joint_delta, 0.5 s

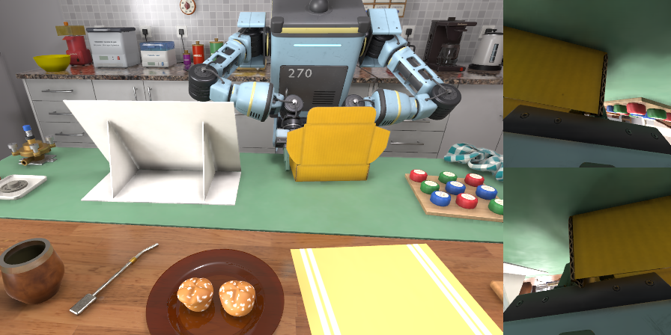R joints 97 30 -104 117 19 -80 93, 502 -86 22, 68 4 -73, -11 99 -5, 30. L joints 79 35 -87 123 8 -92 91, 479 124 23, 71 6 -70, -9 100 -1, 9. Torso joints 400. Base. Camera 1360 -161 442, -89 -6 -44, -7 100 0

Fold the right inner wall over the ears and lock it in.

R485511481481446526509499 L495513493498490508502498 T499 B500500500
